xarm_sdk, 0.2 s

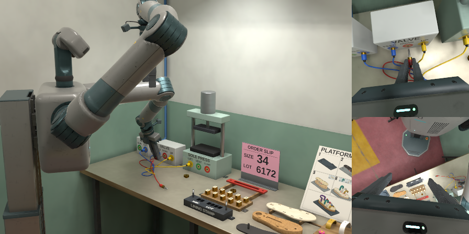R 358 -56 602, 0 0 -100, 0 100 0, 128. L 532 652 55, 32 20 -92, 53 -85 0, 14. Base. Camera 82 -1548 832, 24 94 -23, 97 -25 0
right.set_servo_cartesian([357.5, -56.1, 602.3, -180.0, -0.1, -180.0])
right.set_gripper_position(850)
left.set_servo_cartesian([531.6, 652.1, 55.2, -179.8, -22.4, 31.8])
left.set_gripper_position(93)
base.move(0.0, 0.0, 0.0)

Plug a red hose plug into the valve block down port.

right.set_servo_cartesian([357.7, -55.9, 602.3, -180.0, -0.1, -180.0])
left.set_servo_cartesian([540.9, 658.2, 54.4, -179.8, -21.6, 31.8])
left.set_gripper_position(0)
